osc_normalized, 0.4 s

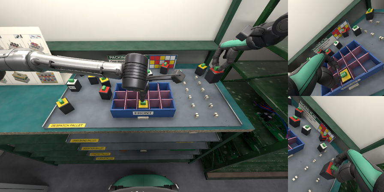R 524 -326 193, 1 -2 -100, 98 21 0, 9, tips 15 35 124, 23 58 125, 7 58 125, -10 43 56, -22 41 51. L 421 1 129, 3 0 -100, -100 -2 -3, 24, tips 15 -27 125, 23 -66 125, 7 -66 126, -10 -42 59, -22 -41 53. Base. Head -1 43. Camera 125 -1 460, 66 -1 -75, -1 -100 0

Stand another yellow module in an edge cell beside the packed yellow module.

[-0.233, 0.507, 0.002, 0.001, -0.020, -0.107, 1.00, 0.000, 0.000, 0.000, 0.000, 0.000, 0.000, 0.000, 0.000, 0.000, 0.000, 0.000, 0.000, 0.000, 0.000, 0.000, 0.021, 0.492, 0.101, 0.002, 0.010, -0.275, 0.47, 0.000, 0.000, 0.000, 0.006, -0.004, 0.000, 0.000, 0.000, 0.000, 0.001, 0.001, 0.020, 0.000, 0.003, 0.017, 0.000, 0.000, 0.000, 0.000, 0.000]
